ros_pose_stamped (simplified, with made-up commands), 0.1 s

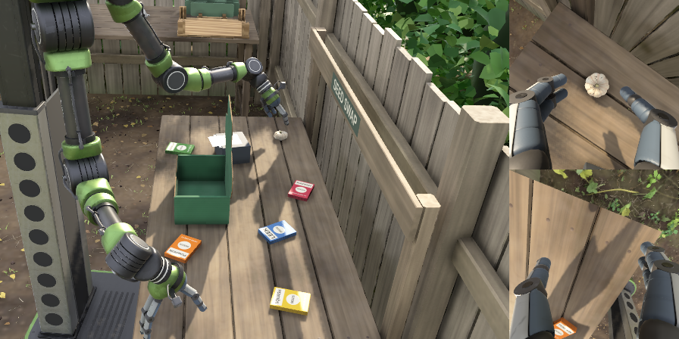R 383 -533 65, 13 -3 -99, -83 -54 -9, 126, tips 0 -75 146, 12 74 147, -12 74 147. L 625 541 95, 37 29 -88, 61 -79 0, 77, tips 0 48 146, 12 -47 147, -12 -47 147. Base. Camera 553 -1431 1048, 0 85 -52, 100 4 6
right_pose: {position: {x: 0.3828, y: -0.5331, z: 0.0645}, orientation: {x: -0.876, y: 0.478, z: -0.063, w: 0.018}}
right_gripper: {position: 0.1261}
right_thumb: {thumb_x: 0.0000, thumb_y: -0.0748, thumb_z: 0.1456}
right_index: {index_x: 0.0115, index_y: 0.0736, index_z: 0.1467}
right_middle: {middle_x: -0.0115, middle_y: 0.0736, middle_z: 0.1467}
left_pose: {position: {x: 0.6251, y: 0.5414, z: 0.0955}, orientation: {x: -0.917, y: -0.315, z: -0.230, w: 0.079}}
left_gripper: {position: 0.0774}
left_thumb: {thumb_x: 0.0000, thumb_y: 0.0476, thumb_z: 0.1457}
left_index: {index_x: 0.0115, index_y: -0.0469, index_z: 0.1468}
left_middle: {middle_x: -0.0115, middle_y: -0.0469, middle_z: 0.1468}
base: {forward: 0.0000, left: 0.0000, turn_left: 0.000}

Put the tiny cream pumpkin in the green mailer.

right_pose: {position: {x: 0.4043, y: -0.5231, z: 0.0651}, orientation: {x: -0.890, y: 0.450, z: -0.073, w: 0.012}}
right_thumb: {thumb_x: 0.0000, thumb_y: -0.0698, thumb_z: 0.1476}
right_index: {index_x: 0.0115, index_y: 0.0706, index_z: 0.1478}
right_middle: {middle_x: -0.0115, middle_y: 0.0706, middle_z: 0.1478}
left_pose: {position: {x: 0.6303, y: 0.5416, z: 0.0758}, orientation: {x: -0.917, y: -0.315, z: -0.230, w: 0.079}}
left_gripper: {position: 0.0711}
left_thumb: {thumb_x: 0.0000, thumb_y: 0.0426, thumb_z: 0.1457}
left_index: {index_x: 0.0115, index_y: -0.0429, index_z: 0.1468}
left_middle: {middle_x: -0.0115, middle_y: -0.0429, middle_z: 0.1468}
base: {forward: -0.0001, left: 0.0001, turn_left: 0.000}
